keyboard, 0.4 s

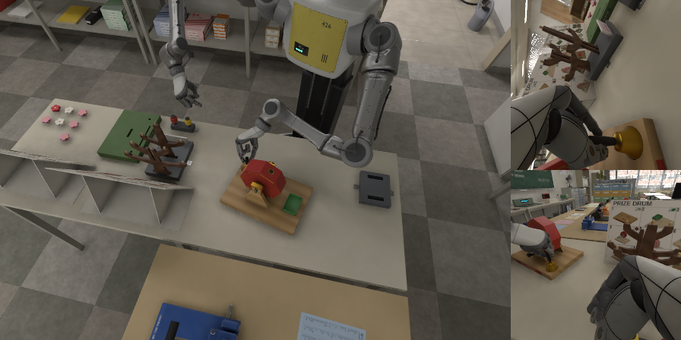R -248 879 912, 56 82 -11, -20 1 -98, 0, tips 23 48 87, 19 52 134, 7 47 81, -11 43 72. L -36 943 662, 0 84 -54, 100 4 6, 6, tips 16 -34 134, 18 -64 136, 7 -49 68, -12 -46 60. Camera 1039, 0 84 54, 100 0 0

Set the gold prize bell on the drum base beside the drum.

L> d1 r20 w11 z14 thumb -2 10 0 index -1 -12 -1 middle 0 1 7 ring 0 1 6
